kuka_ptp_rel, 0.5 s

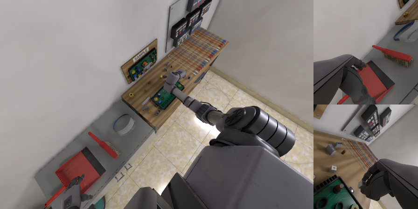R joints 5 23 76 -29 -80 76, 410 -580 899, -15 -26 -95, 24 -95 22, 2, tips 15 39 123, 22 63 126, 5 48 123, -12 43 56, -28 40 51. L joints -35 46 131 16 -51 25, 344 373 974, 6 7 -100, -98 17 -4, 96, tips 15 12 123, 26 -105 124, 5 -106 125, -16 -106 122, -40 -102 103. Torso joints 578. Base. Camera 197 -42 1665, 24 -27 -93, -75 -66 0

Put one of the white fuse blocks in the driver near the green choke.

R: PTP_REL {A1 11.55, A2 -12.73, A3 -19.02, A4 -11.46, A5 -17.91, A6 22.77}
R: GRIP(0.0)
R: SET_thumb({thumb_x -0.3, thumb_y -3.8, thumb_z 1.4})
R: SET_index({index_x 0.0, index_y -0.7, index_z -0.1})
R: SET_middle({middle_x 0.0, middle_y 2.0, middle_z 1.1})
L: PTP_REL {A1 -0.04, A2 -0.18, A3 0.06, A4 -0.05, A5 -0.06, A6 -0.11}
